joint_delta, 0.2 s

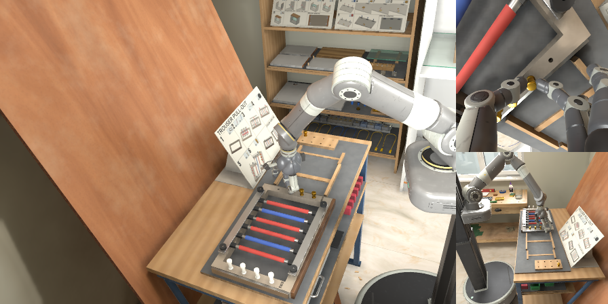R joints -23 49 -38 109 35 42 9, 574 -82 931, 2 -5 -100, 45 -89 6, 10, tips 0 -19 175, 30 95 176, 0 15 177, -30 94 176. Torso joints 878. Base. Camera 372 1226 2060, 26 -78 -58, -97 -23 -12

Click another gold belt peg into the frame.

R500498498499495504500490t500525489i500500500m500464480r500500500 B500500500
